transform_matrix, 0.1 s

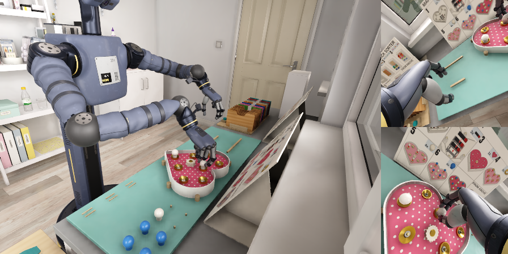R 607 -75 76, 2 0 -100, 99 -17 2, 16, tips 14 29 124, 24 59 126, 5 60 125, -11 43 56, -22 42 51. L 520 245 143, 0 0 -100, -99 16 0, 56, tips 15 -11 124, 24 -82 126, 6 -82 125, -10 -40 66, -22 -39 59. Base. Camera 804 -716 489, -35 85 -39, 92 40 6
right matrix: 0.169 0.985 0.022 0.607 0.986 -0.169 0.001 -0.075 0.005 0.021 -1.000 0.076; gripper: 0.016; thumb: 0.014 0.029 0.124; index: 0.024 0.059 0.126; middle: 0.005 0.060 0.125; ring: -0.011 0.043 0.056; little: -0.022 0.042 0.051
left matrix: -0.163 -0.987 0.001 0.520 -0.987 0.163 0.004 0.245 -0.004 0.000 -1.000 0.143; gripper: 0.056; thumb: 0.015 -0.011 0.124; index: 0.024 -0.082 0.126; middle: 0.006 -0.082 0.125; ring: -0.010 -0.040 0.066; little: -0.022 -0.039 0.059
base: 0.000 0.000 0.000

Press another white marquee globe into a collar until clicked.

right matrix: 0.170 0.985 0.015 0.607 0.985 -0.170 -0.001 -0.076 0.002 0.015 -1.000 0.060; gripper: 0.001; thumb: 0.017 0.056 0.115; index: 0.021 0.046 0.121; middle: 0.005 0.047 0.120; little: -0.022 0.041 0.051
left matrix: -0.163 -0.987 -0.001 0.521 -0.987 0.163 0.004 0.245 -0.004 0.002 -1.000 0.142; ring: -0.010 -0.041 0.066; little: -0.021 -0.039 0.059
